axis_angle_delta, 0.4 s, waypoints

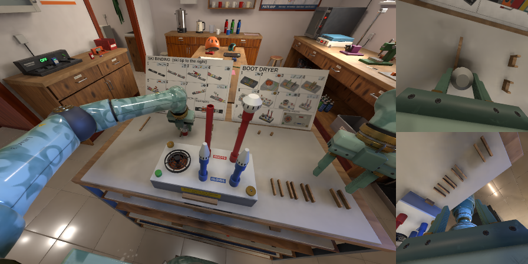R 379 -309 164, -22 13 -97, -51 -86 0, 60. L 619 163 57, 31 0 -95, -2 -100 0, 44. Base. Camera 156 14 495, 71 12 -70, 17 -98 0

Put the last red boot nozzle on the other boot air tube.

right position: 0.0 0.0 0.0
left position: 0.0 0.0 1.5; gripper: 3.5
base: 0.0 0.0 0.0
